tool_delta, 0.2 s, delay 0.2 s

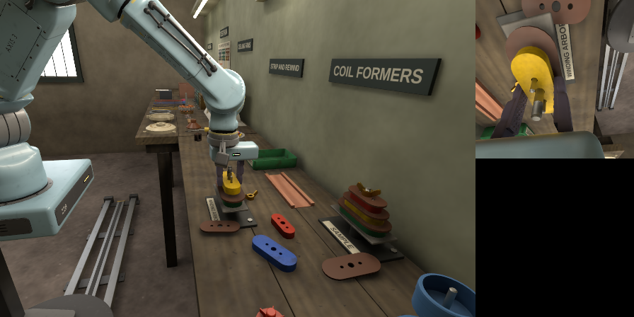R -28 258 530, -1 100 0, -97 -1 -25, 35. Camera 1165, 1 36 93, 100 -3 0

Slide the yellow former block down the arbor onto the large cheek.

R500500507500500500465
